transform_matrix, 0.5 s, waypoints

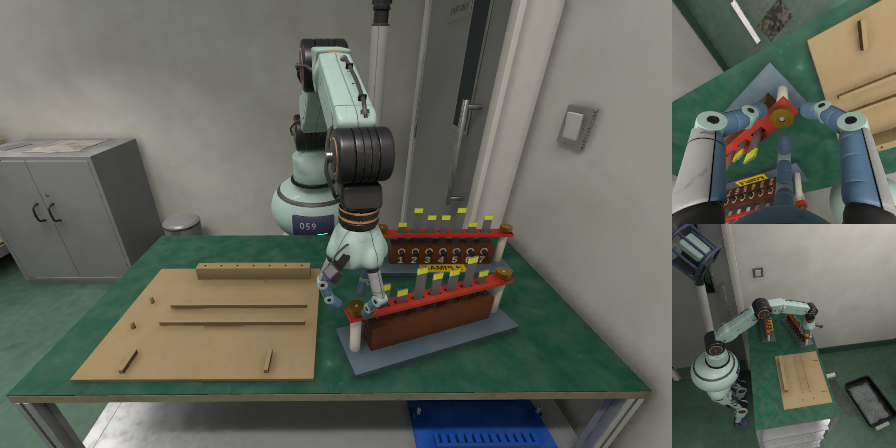R 633 105 130, 1 0 -100, -83 -56 0, 43, tips 0 -30 146, 26 15 147, -25 15 146. Base. Camera 1039 66 493, -88 1 -47, 1 100 0
matrix: 0.561 -0.828 0.005 0.633 -0.828 -0.561 0.000 0.105 0.003 -0.004 -1.000 0.130; gripper: 0.043; thumb: 0.000 -0.030 0.146; index: 0.026 0.015 0.147; middle: -0.025 0.015 0.146
base: 0.000 0.000 0.000

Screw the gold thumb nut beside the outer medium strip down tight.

matrix: 0.573 -0.819 0.013 0.607 -0.819 -0.573 0.004 0.056 0.004 -0.013 -1.000 0.187; gripper: 0.070; thumb: 0.000 -0.043 0.146; index: 0.037 0.022 0.147; middle: -0.037 0.022 0.146
